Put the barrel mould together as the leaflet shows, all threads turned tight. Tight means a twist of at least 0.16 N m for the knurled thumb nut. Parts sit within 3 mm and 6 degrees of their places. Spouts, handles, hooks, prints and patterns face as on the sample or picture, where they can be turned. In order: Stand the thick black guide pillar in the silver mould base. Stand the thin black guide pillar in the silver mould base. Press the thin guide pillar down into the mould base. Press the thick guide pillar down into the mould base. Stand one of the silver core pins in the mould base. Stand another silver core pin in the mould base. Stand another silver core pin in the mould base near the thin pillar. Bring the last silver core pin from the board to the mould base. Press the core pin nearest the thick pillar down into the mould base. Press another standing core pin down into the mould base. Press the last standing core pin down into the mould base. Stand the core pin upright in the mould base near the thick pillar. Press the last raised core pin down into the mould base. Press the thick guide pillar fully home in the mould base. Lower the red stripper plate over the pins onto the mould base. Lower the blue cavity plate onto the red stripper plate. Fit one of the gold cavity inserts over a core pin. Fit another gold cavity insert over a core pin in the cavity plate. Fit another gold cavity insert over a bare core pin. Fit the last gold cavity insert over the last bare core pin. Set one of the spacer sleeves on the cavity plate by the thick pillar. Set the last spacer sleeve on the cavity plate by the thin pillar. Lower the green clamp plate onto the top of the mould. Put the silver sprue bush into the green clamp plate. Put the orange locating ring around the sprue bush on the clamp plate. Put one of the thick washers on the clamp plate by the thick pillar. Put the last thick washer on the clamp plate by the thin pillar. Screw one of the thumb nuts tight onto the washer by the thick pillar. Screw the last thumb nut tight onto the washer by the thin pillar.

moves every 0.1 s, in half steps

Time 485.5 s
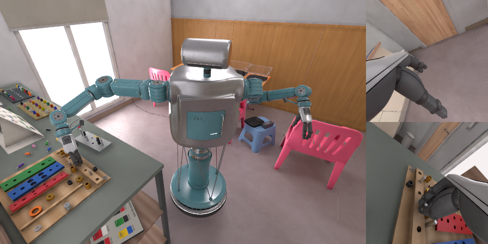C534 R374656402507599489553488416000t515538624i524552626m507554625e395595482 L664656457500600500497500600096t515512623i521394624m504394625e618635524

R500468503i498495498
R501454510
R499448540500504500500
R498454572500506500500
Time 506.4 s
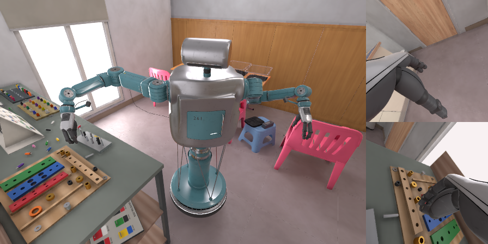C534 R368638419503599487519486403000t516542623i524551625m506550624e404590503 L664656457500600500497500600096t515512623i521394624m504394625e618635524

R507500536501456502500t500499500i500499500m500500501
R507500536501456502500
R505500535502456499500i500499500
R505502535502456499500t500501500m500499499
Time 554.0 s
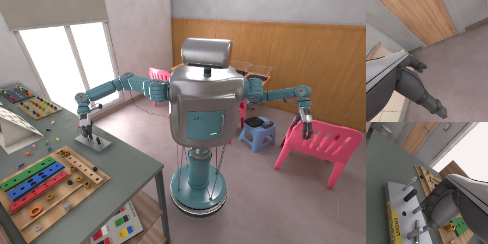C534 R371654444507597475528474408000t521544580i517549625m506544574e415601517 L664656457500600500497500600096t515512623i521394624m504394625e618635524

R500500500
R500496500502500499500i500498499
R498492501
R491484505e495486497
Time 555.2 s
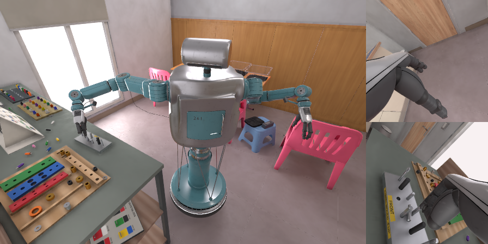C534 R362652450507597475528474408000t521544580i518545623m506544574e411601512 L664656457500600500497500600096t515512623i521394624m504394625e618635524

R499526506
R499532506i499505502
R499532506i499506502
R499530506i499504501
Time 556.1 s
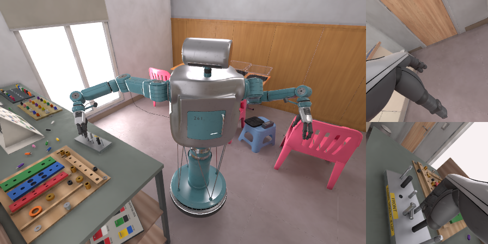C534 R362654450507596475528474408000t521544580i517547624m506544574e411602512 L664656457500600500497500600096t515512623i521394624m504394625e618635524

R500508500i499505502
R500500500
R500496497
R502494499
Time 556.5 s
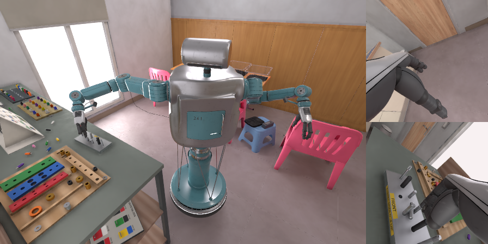C534 R362653450507597476528475407000t521544580i517549625m506544574e411602512 L664656457500600500497500600096t515512623i521394624m504394625e618635524

R504486505i500502501
R507478512i500499500
R516480523e518482522
R520488530i500498499
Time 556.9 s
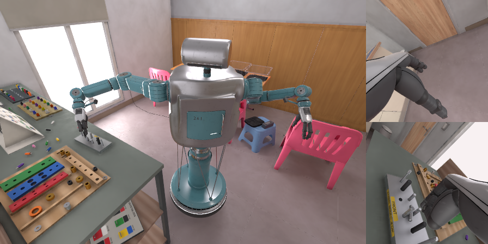C534 R364650452507597476528475407000t521544580i517549625m506544574e413599515 L664655457500600500497500600096t515512623i521394624m504394625e618635524

R515502524i500499500
R507514512
R502516506
R500514503
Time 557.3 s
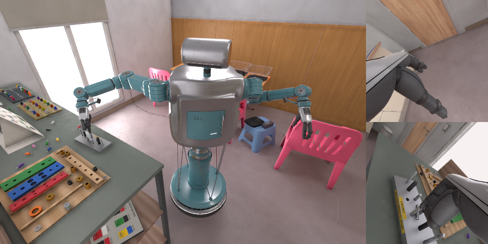C534 R366651456507597476528475407000t521544580i517548624m506544574e415600517 L664656457500600500497500600096t515512623i521394624m504394625e618635524

R498518501
R498526501
R497532503i500499500
R495534504
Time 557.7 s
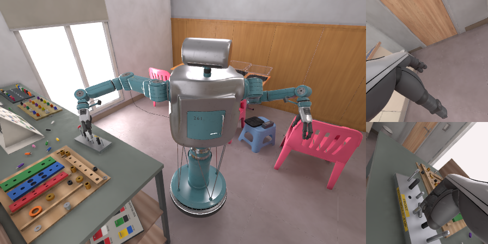C534 R365654456507596475528474408000t521544580i517548624m506544574e415602517 L664656457500600500497500600096t515512623i521394624m504394625e618635524

R497530505
Ri500501500
hold
R498530504
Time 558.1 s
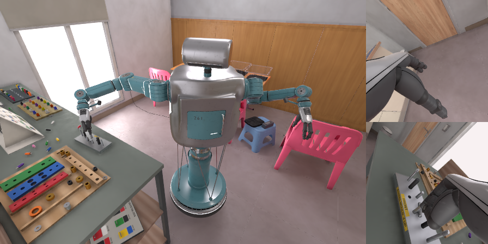C534 R365654456507596474528473408000t521544580i517547624m506544574e415602516 L664656457500600500497500600096t515512623i521394624m504394625e618635524

R498528504i500502501
R500522503
R498516501
R499508498
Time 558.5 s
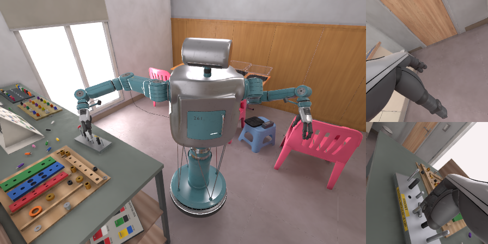C534 R365654456507596475528474408000t521544580i517548624m506544574e415602516 L664656457500600500497500600096t515512623i521394624m504394625e618635524

R500500497
R500496497
R499492498i499501500
R497480497507500502500
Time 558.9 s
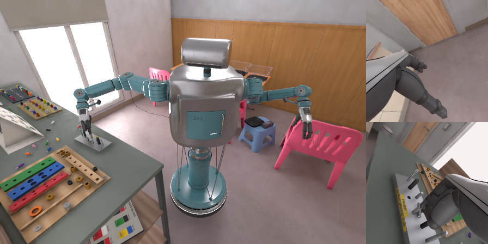C534 R365653456507597476528475407000t521544580i517548625m506544574e415601517 L664656457500600500497500600096t515512623i521394624m504394625e618635524

R494466492515500506500
R490456488524500506500
R484454484528500508500i500502501e482434478
R482464484525500508500e481442474
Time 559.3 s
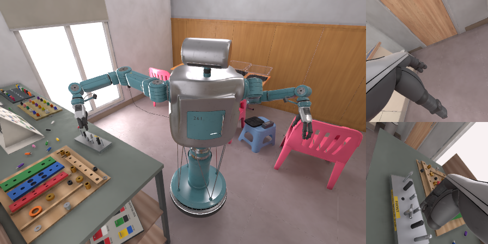C534 R363644454503600491529490405000t521544580i517546624m506544574e412590514 L664656457500600500497500600096t515512623i521394624m504394625e618635524

R486480486518500506500
R491492492510500502500
hold
hold
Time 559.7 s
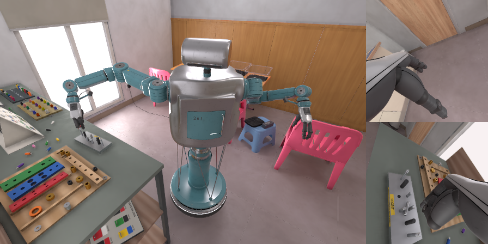C534 R361642453500600500529500404000t521544580i517548625m506544574e410585511 L664656457500600500497500600096t515512623i521394624m504394625e618635524

hold
hold
R500500497 B501500498
R502500493500498500500 B502501495
R502500490500496500500 B504501493
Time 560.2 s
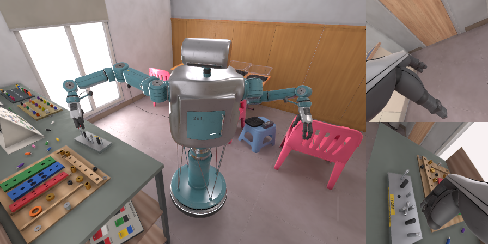C534 R361642453500600500529500404000t521544580i517548625m506544574e410585511 L664655456500600500497500600096t515512623i521394624m504394625e618635523

R503500487500496500500 B505501491
R501500486500496500500 B506501489
R502500483500494500500 B507501487
R505500481500494500500 B508502485
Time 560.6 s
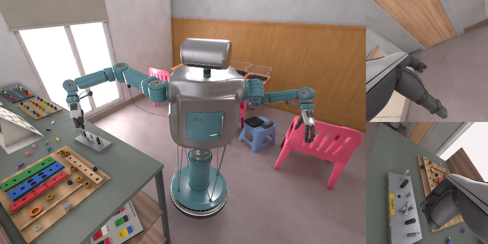C534 R361642453500600500529500404000t521544580i517548625m506544574e410586511 L663656450500600500500500600096t515512623i521394624m504394625e620635518

R505502478500494500500 B509502484
R505500478500492500500 B510502482
R504500476500492500500 B511502480
R504500473500492500500 B511503479
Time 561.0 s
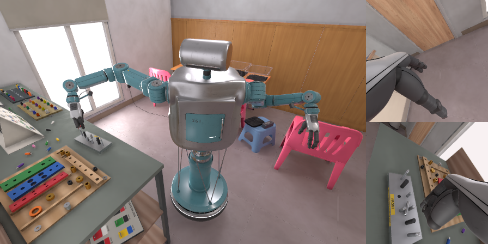C534 R361642453500600500529500404000t521544580i517548625m506544574e410586511 L662656439500600500505500600096t515512623i521394624m504394625e622635508

R505500472500492500500 B511503478
R505500472500490500500 B512502478
R506500469500490500500 B513502477
R504500468500490500500 B513503477
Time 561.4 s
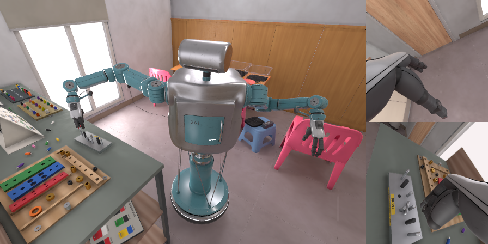C534 R360642453500600500529500404000t521544580i517548625m506544574e411586510 L659656423500600500513500599096t515512623i521394624m504394625e624635497

R507500471500492500500 B513503476
R507500474500492500500 B512502477
R504502471500490500500 B512502477
R504502471500490500500 B512503478
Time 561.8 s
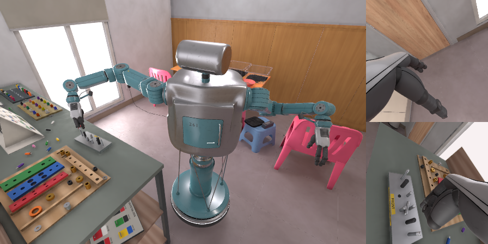C534 R360642453500600500529500404000t521544580i517548625m506544574e411586510 L655656408500600500520500598096t515512623i521394624m504394625e626635484

R505500472500492500500 B512503478
R505498475500492500500 B511502480
R505500478500492500500 B510502481
R503500479500492500500 B509502482
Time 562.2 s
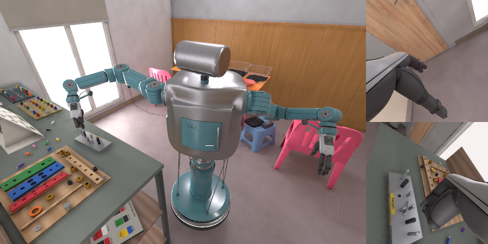C534 R360642454500600500529500404000t521544580i517548625m506544574e411587510 L651656396500600500526500597096t515512623i521394624m504394625e627635473

R503500479500494500500 B509502483
R503500482500494500500 B508502486
R503502485 B507501488
R503500487500496500500 B506501490
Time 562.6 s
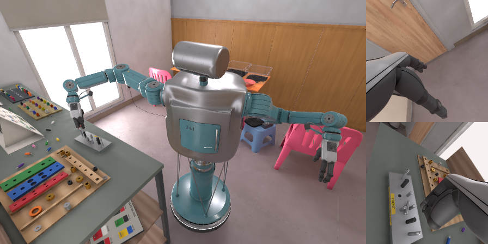C534 R360642454500600500528500404000t521544580i517548625m506544574e411587510 L648656387500600500531500595096t515512623i521394624m504394625e627635465

R502500490 B504501491
R501500492500498500500 B503501493
hold
B501500499
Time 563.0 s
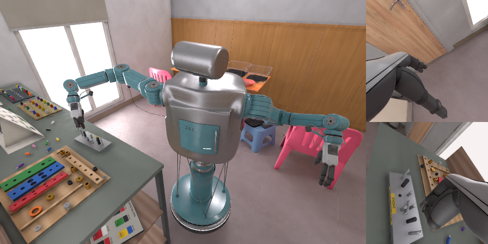C534 R360642454500600500528500404000t521544580i517548625m506544574e411587510 L646656383500600500532500595096t515512623i521394624m504394625e627635462

R502500499
hold
hold
hold
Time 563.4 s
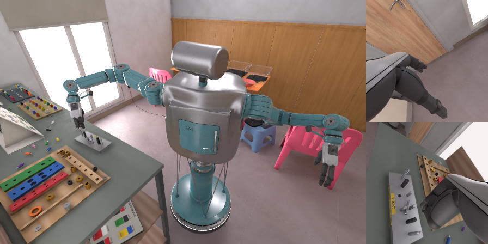C534 R361642454500600500528500404000t521544580i517548625m506544574e411587510 L646656383500600500533500595096t515512623i521394624m504394625e626635462

R504512492490506498500
R507522481481514495500
R509530477474518493500
R511532478472518495500
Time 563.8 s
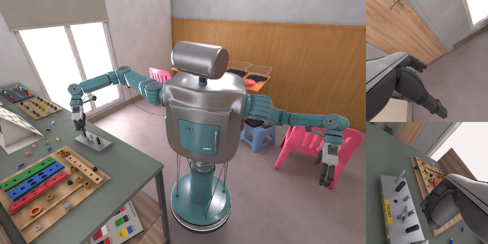C534 R362647449503599485518485403000t521544580i517548625m506544574e413591513 L646656383500600500532500595096t515512623i521394624m504394625e626635462

R509538480476516496500
R509544482483510498500
R504548489492506499500
R502546499497502500500
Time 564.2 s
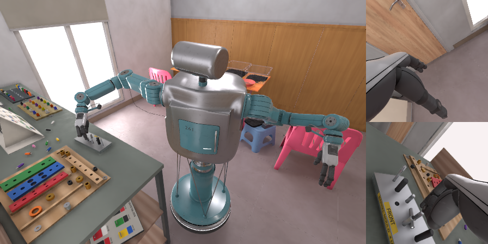C534 R364655446503597475511475404000t521544580i517548625m506544574e415597515 L646656383500600500532500595096t515512623i521394624m504394625e626635462

R503536503
R504524505
R505512503
R507502505
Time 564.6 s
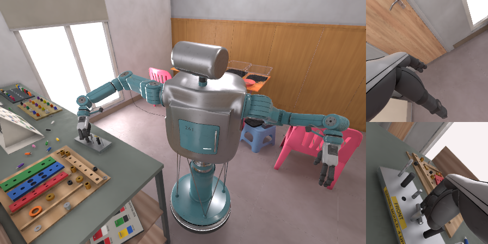C534 R364660447503597475511475404000t521544580i517548625m506544574e415599515 L646656383500600500533500595096t515512623i521394624m504394625e626635462

R508500506
R506500508
R507500505
R507502505
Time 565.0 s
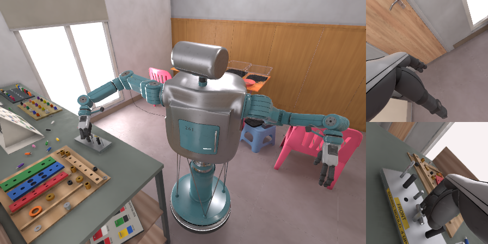C534 R366660447503597475511475404000t521545580i517548625m506544574e417599516 L646656383500600500533500595096t515512623i521394624m504394625e626635462

R508502506
R509502508
R509502511
R508502509t501498501
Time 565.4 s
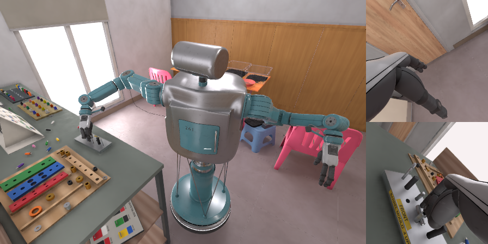C534 R367659448503597475512475404000t520546579i517548625m506544574e418598516 L646656382500600500532500595096t515512623i521394624m504394625e626635462

R505498506
R502492506
R501484504t501497502
R501480504
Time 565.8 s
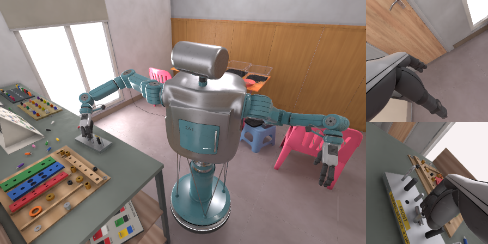C534 R367657449503597475511475404000t522543581i517548625m506544574e419598517 L646656383500600500533500595096t515512623i521394624m504394625e626635462

R504484507t499500500
R506492513t499501499
R503496510
hold
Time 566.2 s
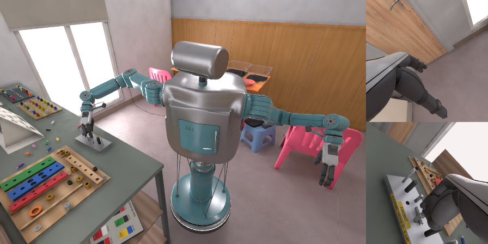C534 R368655451503597475511475404000t521544580i517548625m506544574e420597519 L646656383500600500533500595096t515512623i521394624m504394625e626635462

hold
R500500500
hold
R501508502
R500514503
R500516503
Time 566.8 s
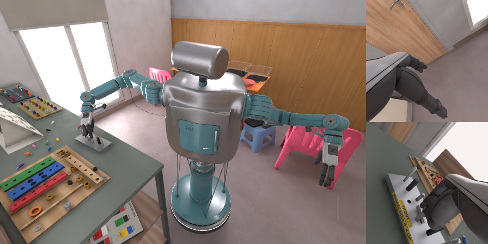C534 R368657452503597475511475404000t521544580i517548625m506544574e420597519 L646656383500600500533500595096t515512623i521394624m504394625e626635462

R500514500
R503510497
R507506496
R507504496
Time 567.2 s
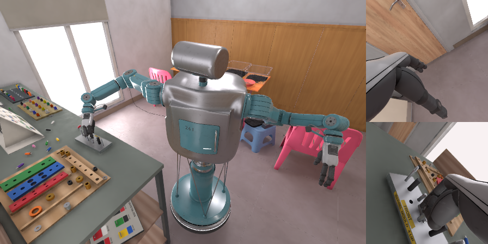C534 R369658451503597475511474404000t521544580i518548625m506544574e420598519 L646656383500600500533500595096t515512623i521394624m504394625e626635462

R507504496
R509506495
R509504495i499500500
R504498499
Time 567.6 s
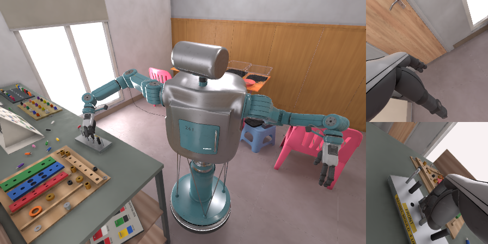C534 R371658450503597475511475404000t521544580i517548625m506544574e421598519 L646656383500600500533500595096t515512623i521394624m504394625e626635462

R501490502
R500476500500504500500
R500468500503508500500
R500470500508518501500
